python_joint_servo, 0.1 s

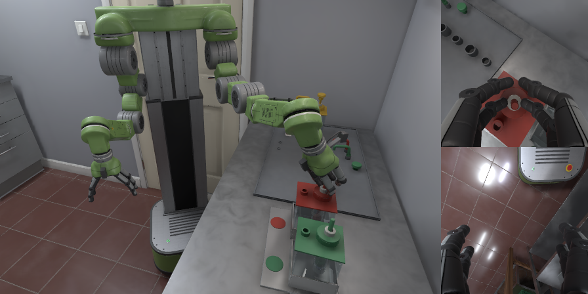R joints 13 -39 70 87 107 163 3, 373 -266 829, 0 0 -100, 0 100 0, 126, tips 18 -74 147, 18 74 147, -18 74 147, -18 -74 147. L joints 5 51 36 21 100 133 -58, 672 376 988, -4 49 -87, 100 9 1, 6, tips 19 13 145, 18 -9 145, -18 -17 147, -18 17 147. Torso joints 641. Base. Camera 1165 -37 1454, -84 18 -52, 21 98 -1
right.servo_j([0.233, -0.677, 1.219, 1.515, 1.860, 2.847, 0.056])
right.gripper.move(0.126)
right.move_thumb(0.018, -0.074, 0.147)
right.move_index(0.018, 0.074, 0.147)
right.move_middle(-0.018, 0.074, 0.147)
right.move_ring(-0.018, -0.074, 0.147)
left.servo_j([0.090, 0.887, 0.631, 0.370, 1.743, 2.326, -1.012])
left.gripper.move(0.006)
left.move_thumb(0.019, 0.013, 0.145)
left.move_index(0.018, -0.009, 0.145)
left.move_middle(-0.018, -0.017, 0.147)
left.move_ring(-0.018, 0.017, 0.147)
torso.move(0.641)
base.move(0.000, 0.000, 0.000)

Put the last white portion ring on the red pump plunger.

left.gripper.move(0.028)
left.move_thumb(0.019, 0.025, 0.146)
left.move_index(0.018, -0.024, 0.147)
left.move_middle(-0.018, -0.023, 0.146)
left.move_ring(-0.018, 0.023, 0.146)
